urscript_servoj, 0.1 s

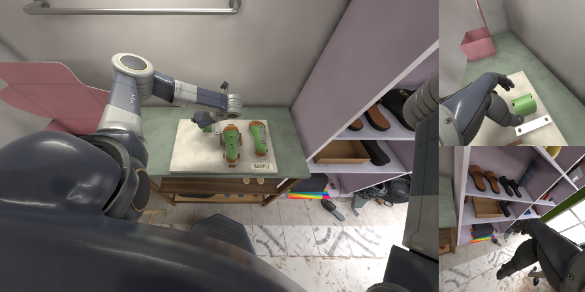R joints 3 112 72 124 -79 -107 -101, 282 -442 327, 9 4 -99, 92 -38 7, 96, tips 15 -12 123, 21 106 124, 4 106 125, -13 107 122, -28 104 102. L joints 30 88 -115 85 -117 99 1, 522 283 110, 39 16 -90, 39 -92 0, 68, tips 15 -5 125, 24 -88 126, 6 -88 126, -10 -40 66, -21 -39 59. Torso joints 621. Base. Head 23 57. Camera 97 27 648, 49 21 -84, 40 -92 0
servoj([0.0565, 1.9528, 1.2609, 2.1674, -1.3771, -1.8593, -1.7627]) # right
rq_move(0) # right
set_thumb([0.015, -0.012, 0.123]) # right
set_index([0.021, 0.106, 0.124]) # right
set_middle([0.004, 0.106, 0.125]) # right
set_ring([-0.013, 0.107, 0.122]) # right
set_little([-0.028, 0.104, 0.102]) # right
servoj([0.5168, 1.5386, -2.0069, 1.4772, -2.0445, 1.7346, 0.0137]) # left
rq_move(76) # left
set_thumb([0.015, -0.005, 0.125]) # left
set_index([0.024, -0.088, 0.126]) # left
set_middle([0.006, -0.088, 0.126]) # left
set_ring([-0.010, -0.040, 0.066]) # left
set_little([-0.021, -0.039, 0.059]) # left
set_torso([0.621])
set_base([0.000, 0.000, 0.0000])
set_head([0.4074, 1.0027])

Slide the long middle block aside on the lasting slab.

servoj([0.4953, 1.4861, -2.0447, 1.3989, -2.0758, 1.6757, -0.0091]) # left
rq_move(74) # left
set_ring([-0.010, -0.040, 0.065]) # left
set_little([-0.022, -0.039, 0.059]) # left
set_base([0.000, 0.000, 0.0002])
set_head([0.4057, 1.0023])
